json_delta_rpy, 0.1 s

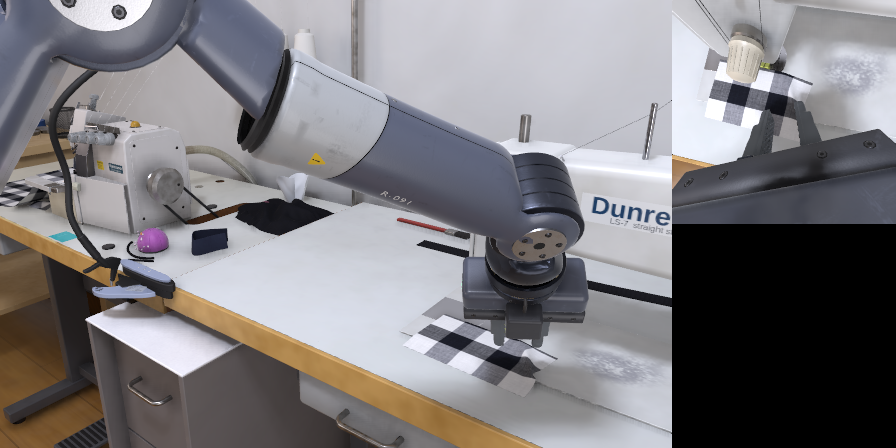R 260 -601 833, 50 -25 -83, -34 -94 8, 29. Camera -261 -347 1157, 94 -10 -33, -11 -99 -1

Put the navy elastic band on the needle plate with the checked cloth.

{"arm": {"position": {"x": -0.9, "y": 1.8, "z": 1.9}, "rotation": {"roll": 0.6, "pitch": 0.1, "yaw": -1.4}}}
